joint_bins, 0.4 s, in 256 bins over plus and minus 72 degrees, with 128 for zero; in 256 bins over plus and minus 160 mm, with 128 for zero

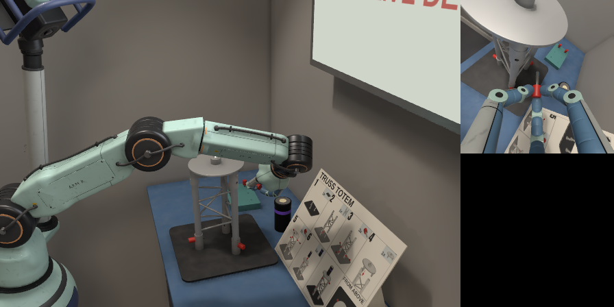R joints -13 50 46 41 94 -22, 531 302 254, -41 61 -68, 85 53 -3, 12, tips 0 -15 146, 11 7 146, -12 6 145. Torso joints 235. Base. Camera 622 -834 858, -14 91 -40, 99 13 -4

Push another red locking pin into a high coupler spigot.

133 128 131 133 137 122 0 128 126 129 131 129 129 125 130 131 128 128 128 128
